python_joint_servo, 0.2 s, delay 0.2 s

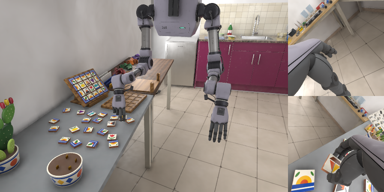R joints 9 -6 83 13 -60 -33, 520 -178 65, 0 -1 -100, 88 48 0, 43, tips 15 18 124, 23 76 125, 5 76 125, -11 40 59, -27 38 54. L joints 6 11 86 12 -55 -1, 518 347 84, 0 0 -100, -100 0 0, 96, tips 15 12 123, 26 -105 124, 5 -106 125, -16 -106 122, -40 -102 103. Torso joints 570. Base. Camera 1428 362 676, -83 -36 -41, -39 92 -2
right.servo_j([0.160, -0.102, 1.446, 0.224, -1.045, -0.569])
right.gripper.move(0.043)
right.move_thumb(0.015, 0.018, 0.124)
right.move_index(0.023, 0.076, 0.125)
right.move_middle(0.005, 0.076, 0.125)
right.move_ring(-0.011, 0.040, 0.059)
right.move_little(-0.027, 0.038, 0.054)
left.servo_j([0.102, 0.193, 1.499, 0.202, -0.956, -0.015])
left.gripper.move(0.096)
left.move_thumb(0.015, 0.012, 0.123)
left.move_index(0.026, -0.105, 0.124)
left.move_middle(0.005, -0.106, 0.125)
left.move_ring(-0.016, -0.106, 0.122)
left.move_little(-0.040, -0.102, 0.103)
torso.move(0.570)
base.move(0.000, 0.000, 0.000)

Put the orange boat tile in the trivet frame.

right.servo_j([-0.050, 0.134, 1.757, 0.608, -1.260, -0.849])
right.gripper.move(0.029)
right.move_thumb(0.016, 0.032, 0.122)
right.move_index(0.022, 0.069, 0.124)
right.move_middle(0.005, 0.068, 0.123)
right.move_ring(-0.012, 0.042, 0.056)
right.move_little(-0.027, 0.039, 0.052)
left.servo_j([0.102, 0.192, 1.498, 0.201, -0.955, -0.015])
